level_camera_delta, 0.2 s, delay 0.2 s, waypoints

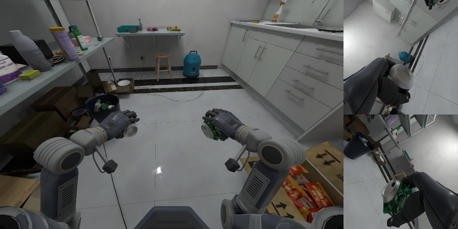R 179 370 326, 0 82 57, -58 -46 67, 95, tips 15 -10 123, 21 103 125, 4 96 126, -12 97 122, -28 105 102. L -181 370 324, 0 82 58, -57 47 -67, 64, tips 15 -14 124, 21 -97 127, 4 -90 125, -13 -90 122, -27 -91 108. Base. Head 0 42. Camera 1052, 0 67 74, 100 0 0

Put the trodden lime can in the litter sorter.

R501461500500500500485t497506501i500493502m500493500r500496500l500501499 L500461500500500500486t500489499i500501499m500507499r500501499l500499500 B500500500 E499499
